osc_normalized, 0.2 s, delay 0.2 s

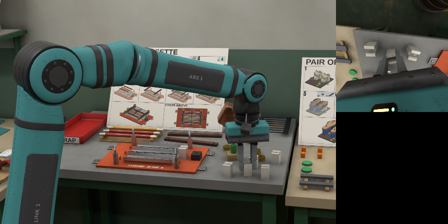R 670 -265 27, 0 0 -100, -60 80 0, 21. Camera -598 -880 598, 79 54 -28, 55 -83 -4

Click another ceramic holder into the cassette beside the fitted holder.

[-0.003, 0.032, 0.196, -0.003, -0.007, -0.070, 1.00]
